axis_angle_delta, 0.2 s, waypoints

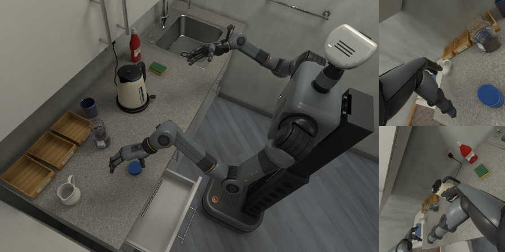R 539 -99 1239, 13 99 -8, 89 -15 -42, 96, tips 17 -13 122, 29 106 124, 6 107 125, -18 107 121. L 586 451 1076, 6 31 -95, -85 -49 -21, 96, tips 17 13 122, 29 -106 123, 6 -107 125, -18 -107 121. Camera 301 746 1950, 14 -55 -82, -90 -41 12

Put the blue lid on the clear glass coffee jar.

right position: 0.0 0.0 0.0
left position: 0.6 -3.9 -4.0; rotation: -0.97 0.15 0.20 11.5; thumb: 0.0 0.0 0.0; index: 0.0 0.0 0.0; middle: 0.0 0.0 0.0; ring: 0.0 0.0 0.0
